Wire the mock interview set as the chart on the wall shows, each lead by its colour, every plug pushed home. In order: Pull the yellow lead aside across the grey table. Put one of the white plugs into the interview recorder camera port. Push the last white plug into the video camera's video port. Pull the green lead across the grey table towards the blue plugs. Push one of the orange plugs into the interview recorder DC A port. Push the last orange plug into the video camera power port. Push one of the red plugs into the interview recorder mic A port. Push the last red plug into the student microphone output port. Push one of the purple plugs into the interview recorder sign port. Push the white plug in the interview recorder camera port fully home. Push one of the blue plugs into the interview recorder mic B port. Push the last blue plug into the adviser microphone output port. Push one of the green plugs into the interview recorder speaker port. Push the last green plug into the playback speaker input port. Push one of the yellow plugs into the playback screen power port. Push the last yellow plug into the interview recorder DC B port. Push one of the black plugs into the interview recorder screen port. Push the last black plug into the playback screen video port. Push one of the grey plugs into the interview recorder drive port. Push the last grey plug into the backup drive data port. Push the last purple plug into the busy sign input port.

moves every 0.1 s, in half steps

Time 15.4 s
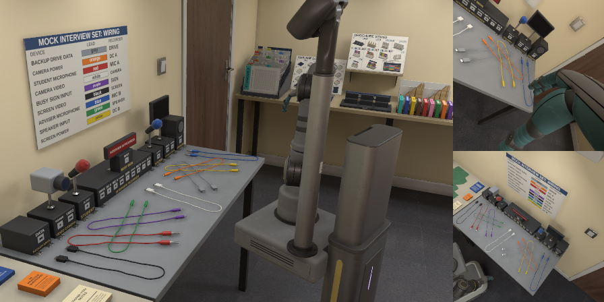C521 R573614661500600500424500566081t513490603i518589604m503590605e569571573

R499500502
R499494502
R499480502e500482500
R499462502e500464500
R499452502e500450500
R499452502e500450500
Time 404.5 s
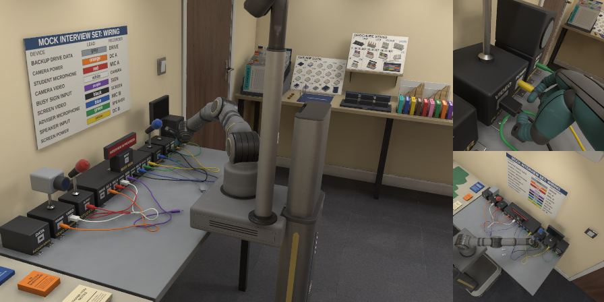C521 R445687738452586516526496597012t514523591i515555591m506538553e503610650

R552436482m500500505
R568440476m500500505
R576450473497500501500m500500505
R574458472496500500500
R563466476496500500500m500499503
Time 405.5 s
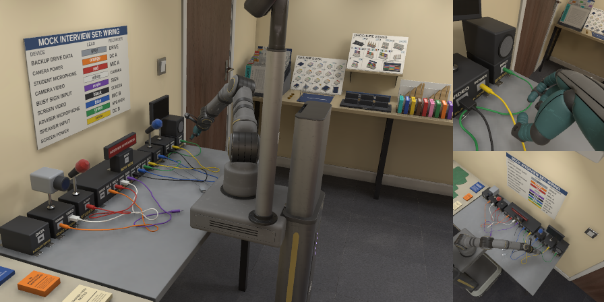C521 R467670731451586514526500597011t514523591i515556591m506537562e518588642

R500500500
hold
B496498500
B486491500
B472483499
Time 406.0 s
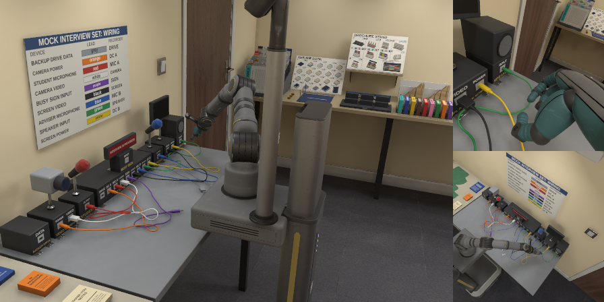C521 R467671731452587513526500597011t514523591i515556591m506537562e520588642

B462477498
B459476498
B465479499
B478486499
hold
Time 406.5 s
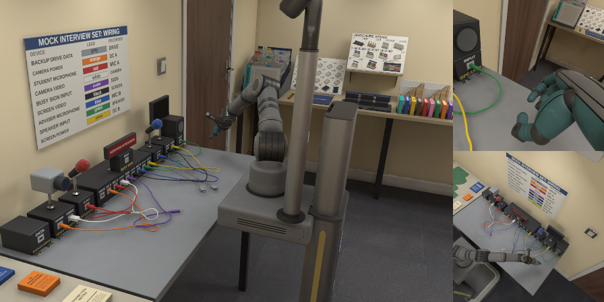C521 R491670736451586514527500596011t514523591i515556591m506537562e540588647

hold
hold
hold
hold
hold
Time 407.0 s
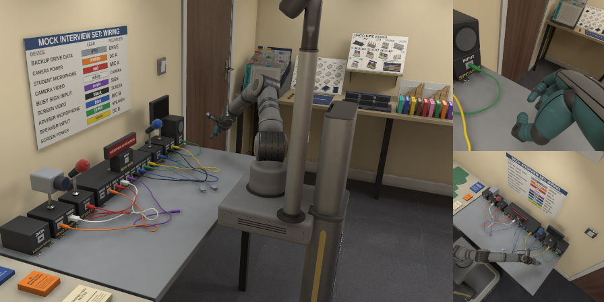C521 R490671736452586514527500596011t514523591i515556591m506537562e541588647

hold
R508500488500494500500t499495500i499505500
R519500473500484500500
R530502459500470500500
R537504447500460500500i500501500e549480483
R541506437499448502500e552482482
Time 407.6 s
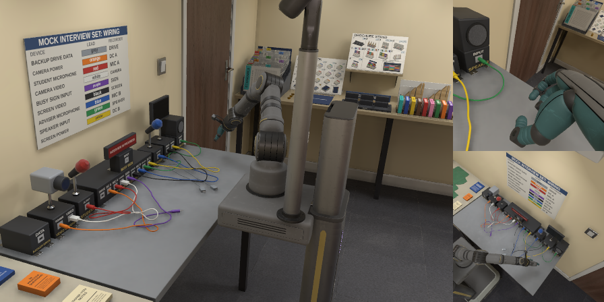C521 R494671731451587508515499599018t514518591i514561591m506537562e545585644

R539504432499442502500
R530504428499436502500
R521504428499436502500
R512504429497434501500
R505502430497434501500
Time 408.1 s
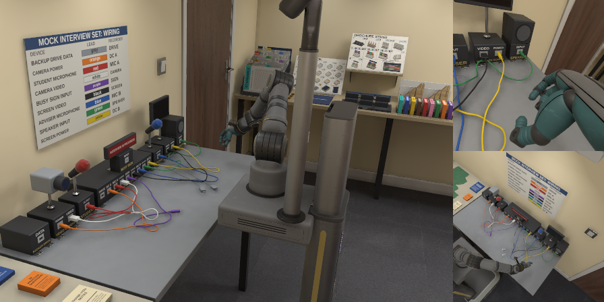C521 R501672713452586483465499594018t513518591i514561591m506537562e553582641

R501500430497434501500
R496500430497436501500
R493500429497436501500
R488500424497434501500
R484500423497434501500
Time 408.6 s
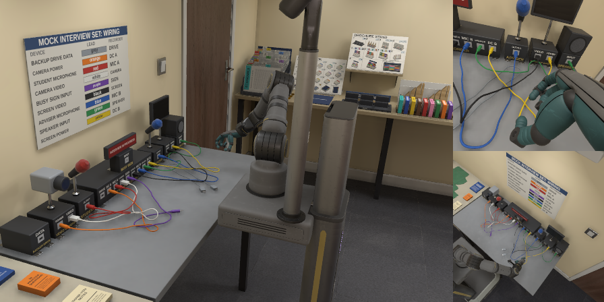C521 R501672696466585461424500565018t513518591i514561591m506537562e553583641

R480502423497434501500
R476504428497436501500
R472506430497436501500
R469508433498436499500
R465512436498436499500
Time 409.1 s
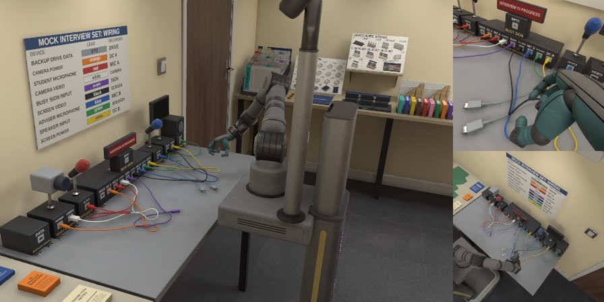C521 R497673679489585448402500521018t513518591i514561591m506537562e549585644

R456516441498436499500
R450522447498438499500
R439530455498442499500
R436536462498450499500
R440542473498462499500
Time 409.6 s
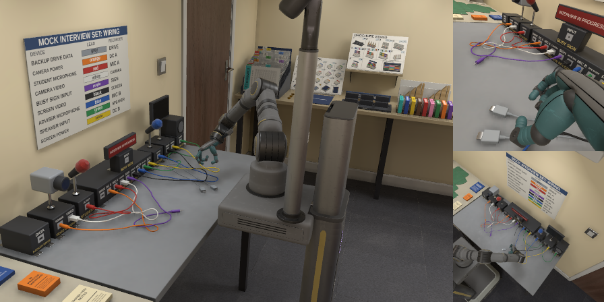C521 R486678668514584448403500474018t513518591i514561591m506537562e538593649

R451546478500474500500
R465544484
R480538491
R490524498
hold
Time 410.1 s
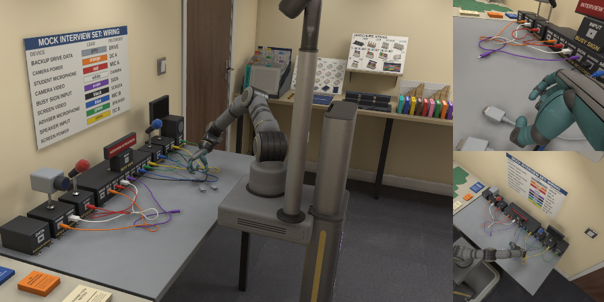C521 R479687664521584449407500463018t513518591i514561591m506537562e531601652

hold
R500500500
hold
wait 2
R506506481
R512514464
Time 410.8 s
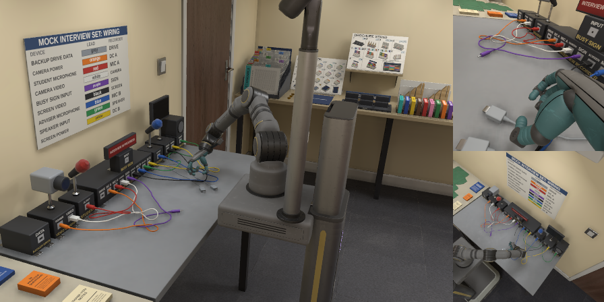C521 R479688664520584450407500463018t513518591i514561591m506537562e531601652

R518528451
R517540453
R512548464
R505550478
R502542490498498499500
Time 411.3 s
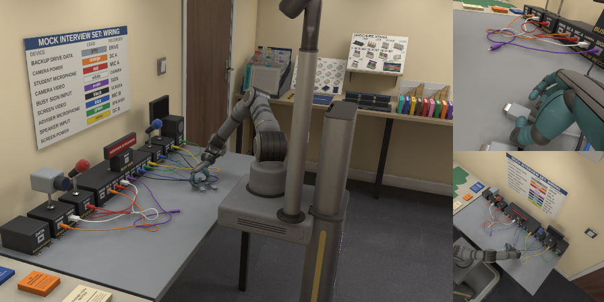C521 R482698654520584449407500463018t513518591i514561591m506537562e533601653

R502532496
R501518498
hold
hold
Rt500503500i500497500
Rt500505500i500495500
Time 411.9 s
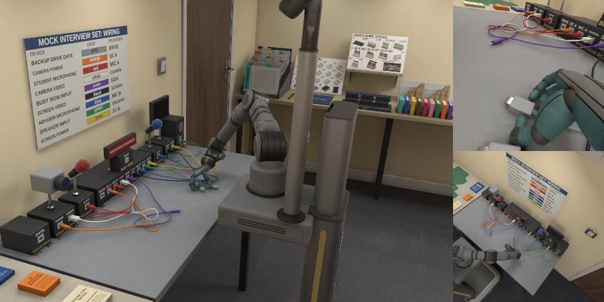C521 R483701654521584449407500462018t514518591i514560591m506537562e532605654

hold
Ri500495500
Ri501495500
Rt499498500
Rt499497500i500495500
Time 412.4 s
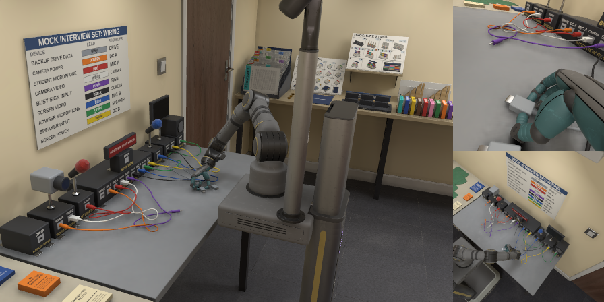C521 R483701654521584449407500462011t515522591i515553591m506537562e532605654

Rt500502499i500498499
Rt500510497i501492496m500500498
Rt502518493i503487492m500500497
Rt501516493
Rt501516492i503486491m500500497
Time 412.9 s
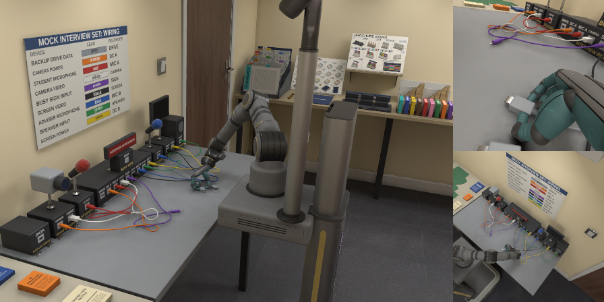C521 R483701654521584449407500462009t515523590i515551591m506537560e532605654

Rt500512495i502489494
R498498499t500509496i502491495m500500497
Rt500507497i501492496
Rt500506497i501493496m500500497
R498496499
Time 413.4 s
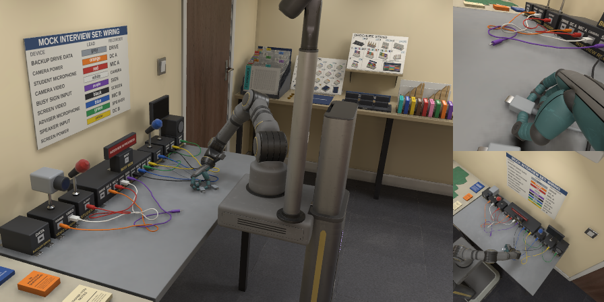C521 R482701654521584449407500462008t515524591i515552592m506537556e532604654

R495480498500502500500m500500498
R490462493500506500500m500500498
R480448486502518501500
R469444482502534501500
R459444475502548501500
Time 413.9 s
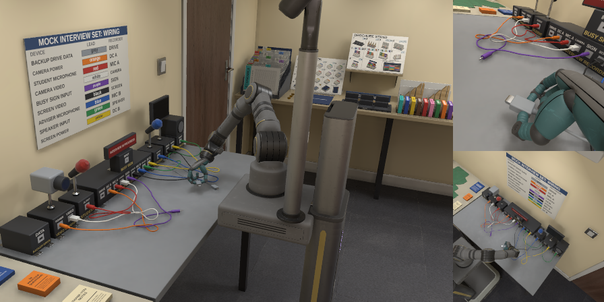C521 R478692651513584448403500476008t515524590i515552592m506537553e534597651

R451448472499558502500
R447458467499562502500t500507497i502492496m500501499
R445466466500562500500t500509496i502490495
R441476465500562500500t500510495i502488493
R441482465502562501500t501512494i503487492
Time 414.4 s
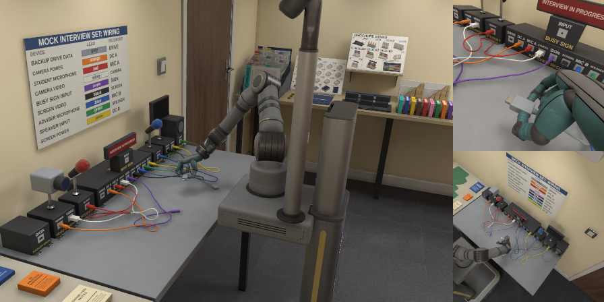C521 R464683644487584448403500523009t515524590i515552592m506538552e541585644

R446490465502556501500t501514493i503485491
R452496465501550498500t502515492i502484490
R453496463499546497500e603642564
R444492464500550500500t503518491i501482489e590692567
R432486465504558502500e531694553
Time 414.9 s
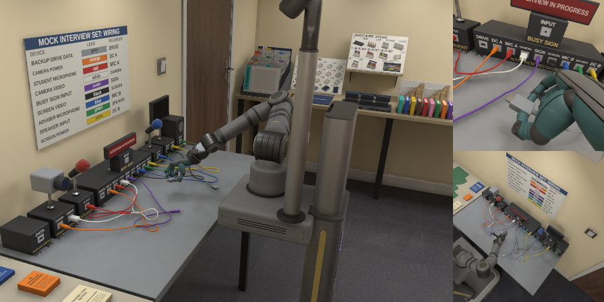C521 R452682635470585456419502559008t515524591i515552592m506538552e557605653

R422488463504564502500e459658537
R419494457504566502500
R420502453502566501500
R420502453502564501500e347556494
R423506452502564501500e338546475
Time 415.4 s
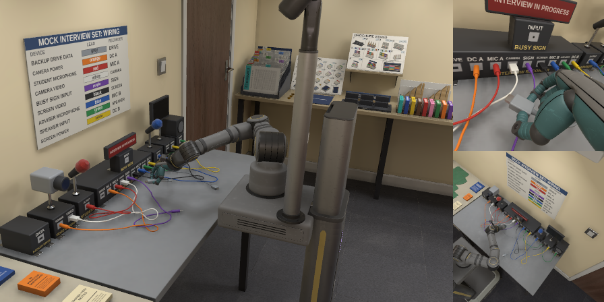C521 R436681627454585475453501588008t515524591i515552592m506538552e538630658

R425508453503564499500e338540455
R427512452503564499500e341534435
R427516452503564499500e352526420
R429522453503562499500e362506407
R432524456503558499500e375490398
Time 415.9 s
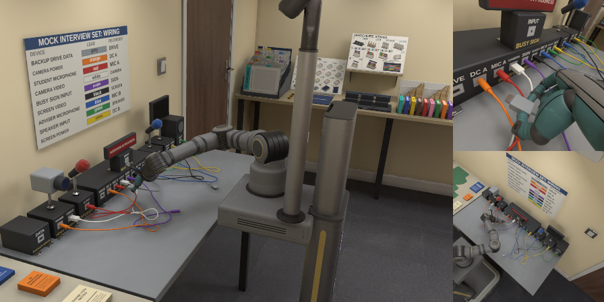C521 R418685617449586502506501600008t515524591i515552592m506538552e503637644

R436526462503552499500e393486392
R439530470502544501500e415490396
R439530479502532501500e439496407
R443526490501518503500e456502423
R450518499499508502500
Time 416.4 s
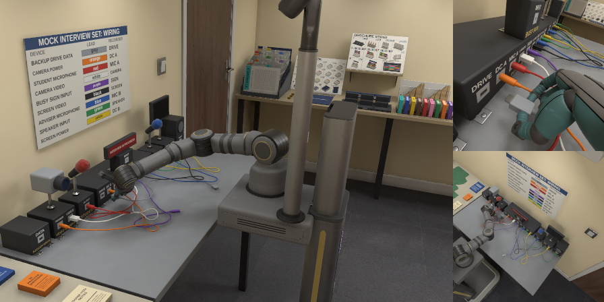C521 R404692612452586517534500594008t515524591i515552592m506538552e485636622

R463512505
R478506505
Rt501518490
Rt500514493i503486492
Rt500509496i502490495
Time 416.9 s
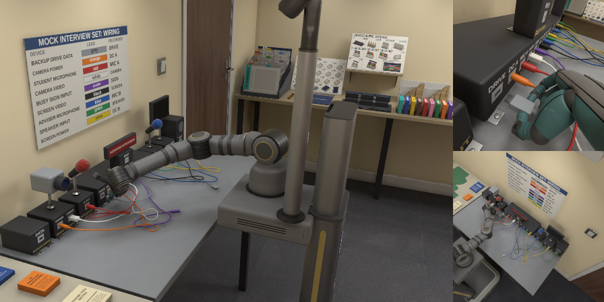C521 R400693613452586517534500594008t515524591i515552592m506538552e483636617

Rt500508496i502491495
hold
hold
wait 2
R501498503
hold
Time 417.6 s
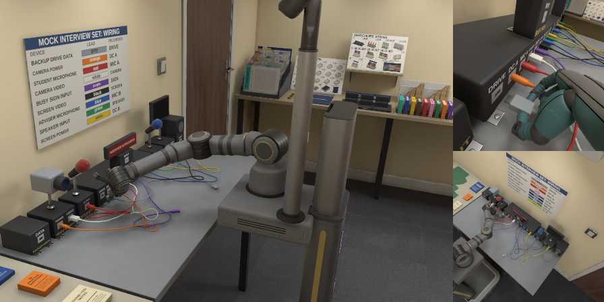C521 R400693613452586517534500594009t515524591i515552592m506538552e483636617

hold
hold
R496500505500496500500
R492500507499494502500
R489500510497492501500
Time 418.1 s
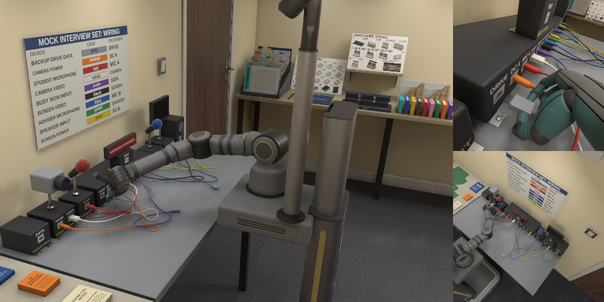C521 R400693613451586516532500595009t515524591i515552592m506538552e483636617

R487498509497492501500
R487498509
R490498507
R491500505
R492500503
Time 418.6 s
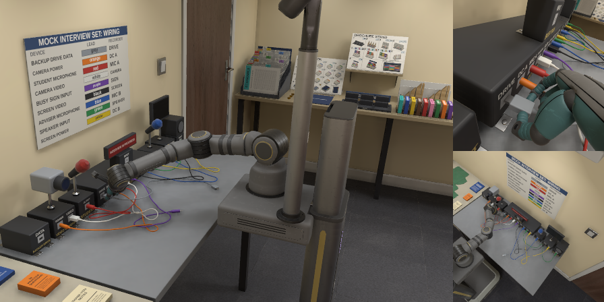C521 R397693615450586513529502596009t515524591i515552592m506538552e483636617

hold
R497498503t501509496i502489494
Rt501511495i502487493
Rt501513494i502486492
Rt502515493i503484491
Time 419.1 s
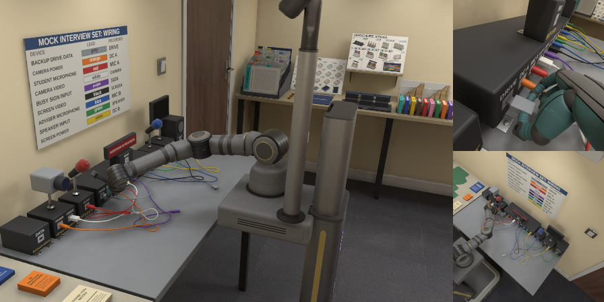C521 R397693615450586514529502596008t514524591i517552592m506538552e483636617

Rt502517492i503482489
R496498498t503518491i502481488
R496498498t503514493i503485491
Ri503484490
R496500500t503516492i504483489
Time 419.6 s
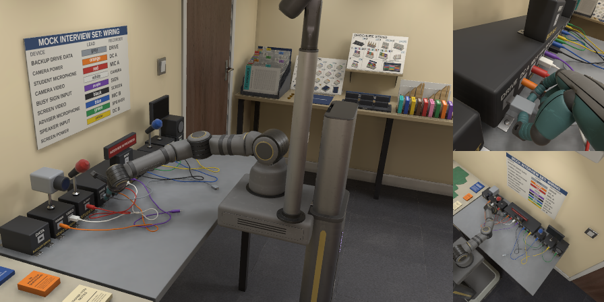C521 R396693615450586514529502596008t514524591i515552592m506538552e483636616

R493500501t502518491i504481488
R490500502
R488498503
R486498502t503518491
R486500502
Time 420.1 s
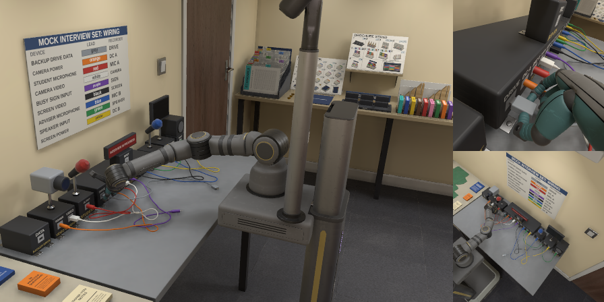C521 R395693615451586514529501596008t513524591i515552592m506538552e482636615

R486500502
R483500503
R483500503
R483500503
R483500503
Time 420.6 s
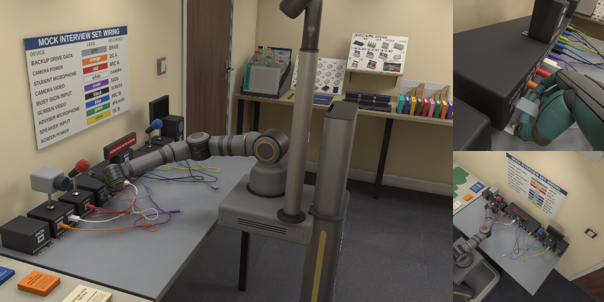C521 R394693615450586514529501596008t512524591i515552592m506538552e481636613

hold
hold
hold
hold
hold
R499500497
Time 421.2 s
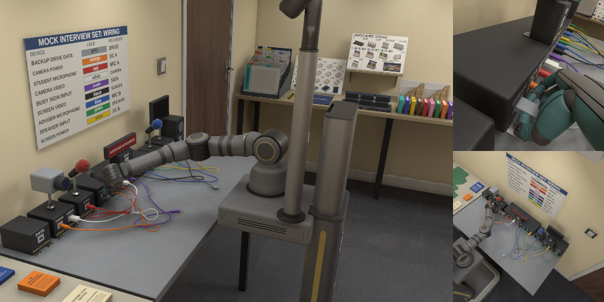C521 R393693616450586514529501596008t513524591i515552592m506538552e481636612

R504500495
R504500495
R504500495
hold
hold
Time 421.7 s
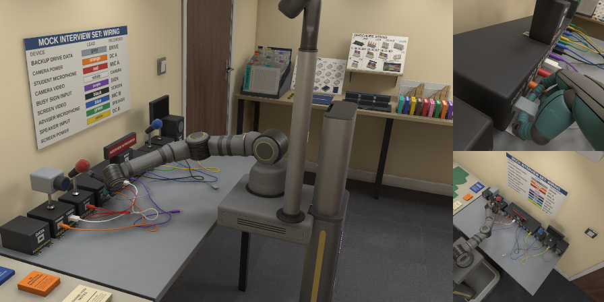C521 R393693615450586514529501596008t515524591i515552592m506538552e481636613

hold
hold
R502498501500500500500
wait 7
Rt502513494i502486491
R503500499t501504499i501495498
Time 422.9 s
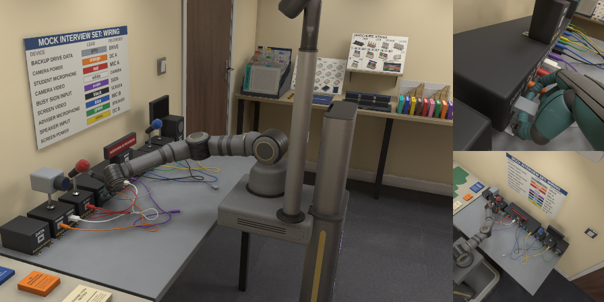C521 R394693616450586514529501596008t515525591i518552593m506538552e482636613

R500500496t500499500i499500500
R498498495t499498500i495501500
Rt499497500i498502499
hold
Rt500500499i499500499
R502500501t500502500
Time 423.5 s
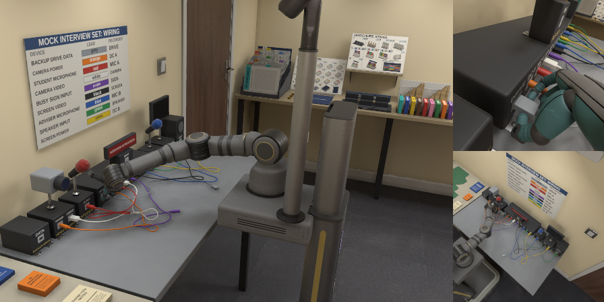C521 R393693615450586514529501596013t514521591i516556592m506538552e481636613

R504500500i499499500
R510498498
R518496495
R525492494
R530486492i500498500
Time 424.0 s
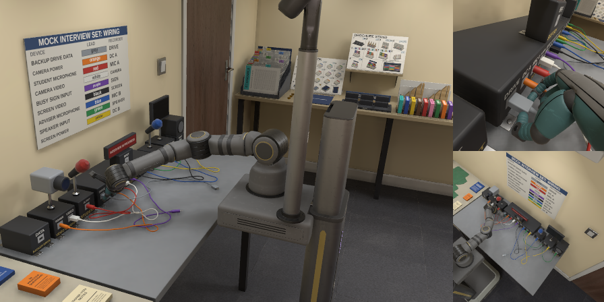C521 R396692614450586514529501596011t514523591i515555593m506538552e482635616

R531472490
R536460492500496500500
R554454502500482500500i500502500m500499504
R575456514500464500500i500502499m500498506
R597468524500448500500m500499507e593470625
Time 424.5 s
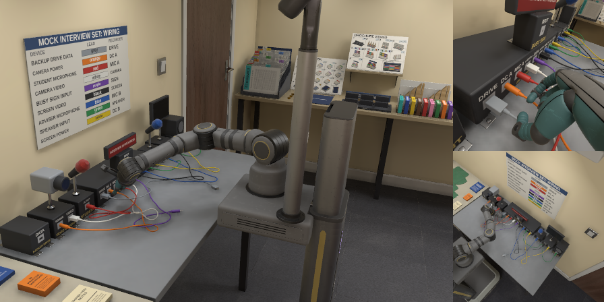C521 R404685612449585511523501597010t514524591i515555593m506537554e489630630

R608482529500440500500m500500505
R606492532499436502500m500500504
R599498538499434502500
R591500541500434500500e655462574
R587500546500432500500e668464556
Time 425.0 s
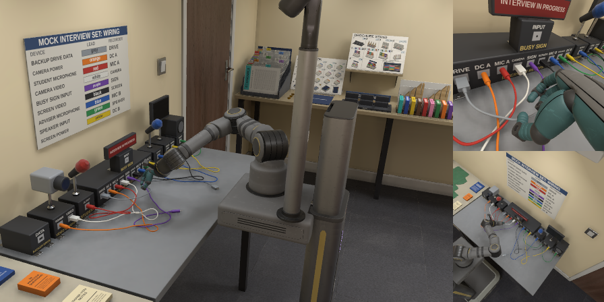C521 R429682620449584484471501596010t514524591i515556592m506536562e518622654

R583500549500432500500e668460532
R583500550500432500500e664448510
R586500552500432500500
R588500553499432502500t500500499
R594500555497432501500
